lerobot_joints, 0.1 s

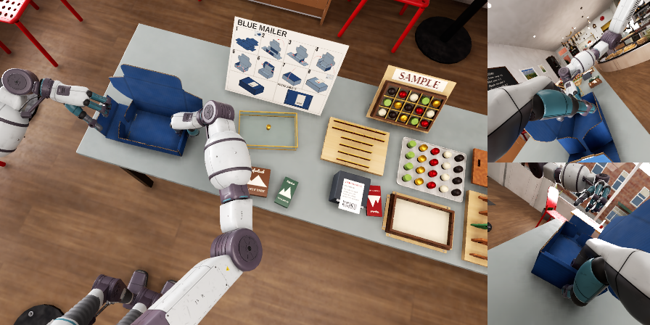R joints 65 28 -51 69 93 -73 -71, 752 -79 832, -1 15 -99, -5 99 15, 4, tips 20 38 152, 29 62 154, 5 62 155. L joints 44 34 -16 90 98 -74 -62, 701 180 960, 11 -49 -87, -19 84 -50, 0, tips 82 -50 145, 30 -65 145, 7 -66 136. Torso joints 519. Base. Camera 377 -411 1936, 29 6 -96, 29 -96 2
{"right_j1.pos": 65.1, "right_j2.pos": 27.8, "right_j3.pos": -50.6, "right_j4.pos": 69.3, "right_j5.pos": 93.0, "right_j6.pos": -72.7, "right_j7.pos": -71.0, "right_grip.pos": 3, "right_thumb_x.pos": 20.2, "right_thumb_y.pos": 37.6, "right_thumb_z.pos": 151.9, "right_index_x.pos": 29.2, "right_index_y.pos": 61.5, "right_index_z.pos": 154.4, "right_middle_x.pos": 5.0, "right_middle_y.pos": 62.3, "right_middle_z.pos": 155.3, "left_j1.pos": 44.1, "left_j2.pos": 34.1, "left_j3.pos": -15.9, "left_j4.pos": 90.3, "left_j5.pos": 98.3, "left_j6.pos": -74.1, "left_j7.pos": -62.5, "left_grip.pos": 0, "left_thumb_x.pos": 81.5, "left_thumb_y.pos": -50.2, "left_thumb_z.pos": 144.7, "left_index_x.pos": 30.4, "left_index_y.pos": -65.0, "left_index_z.pos": 145.5, "left_middle_x.pos": 6.8, "left_middle_y.pos": -66.2, "left_middle_z.pos": 136.1, "t1.pos": 519.3, "forward.pos": 0.0, "left.pos": 0.0, "turn_left.pos": 0.0}

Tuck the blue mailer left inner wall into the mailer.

{"right_j1.pos": 65.0, "right_j2.pos": 27.8, "right_j3.pos": -50.5, "right_j4.pos": 69.2, "right_j5.pos": 93.2, "right_j6.pos": -72.6, "right_j7.pos": -71.3, "right_grip.pos": 0, "right_thumb_x.pos": 24.6, "right_thumb_y.pos": 55.6, "right_thumb_z.pos": 147.0, "right_index_x.pos": 28.8, "right_index_y.pos": 52.0, "right_index_z.pos": 150.7, "right_middle_x.pos": 6.0, "right_middle_y.pos": 55.2, "right_middle_z.pos": 151.3, "left_j1.pos": 44.1, "left_j2.pos": 34.1, "left_j3.pos": -15.9, "left_j4.pos": 90.2, "left_j5.pos": 98.3, "left_j6.pos": -74.1, "left_j7.pos": -62.4, "left_grip.pos": 96, "left_thumb_x.pos": 26.9, "left_thumb_y.pos": 10.4, "left_thumb_z.pos": 153.2, "left_index_x.pos": 29.4, "left_index_y.pos": -124.5, "left_index_z.pos": 155.0, "left_middle_x.pos": 5.3, "left_middle_y.pos": -128.2, "left_middle_z.pos": 154.6, "t1.pos": 519.2, "forward.pos": -0.1, "left.pos": 0.0, "turn_left.pos": 0.0}
